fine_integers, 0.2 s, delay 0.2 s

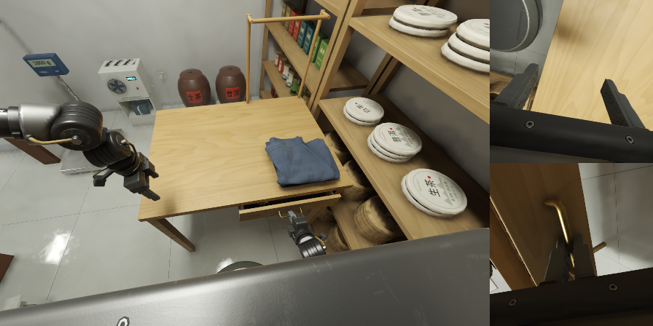R 367 -256 714, 84 -1 -55, -55 -1 -84, 8. L 456 249 960, 3 -14 -99, 99 17 0, 81. Base. Head -9 54. Camera 121 -11 1503, 58 -9 -81, -15 -99 0
36658,-25647,71383,-16335,16194,-8874,770,45618,24895,96027,19509,23155,-1362,8060,0,0,0,-1489,9490

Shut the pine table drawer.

39388,-25725,71465,-16186,16209,-8887,0,45716,24891,95971,19514,23162,-1376,8060,1,0,-1,-1507,9486
